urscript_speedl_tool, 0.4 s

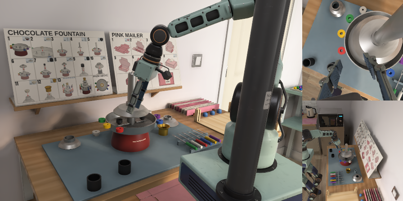R -48 299 902, -29 95 10, 31 0 95, 60. Base. Camera 1358, 1 29 96, 100 -5 0

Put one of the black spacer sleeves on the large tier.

speedl(in_tool([-0.003, -0.264, 0.100, -0.04, -0.12, 0.13]), a=5)
rq_move(144)
set_base([0.000, 0.000, 0.000])
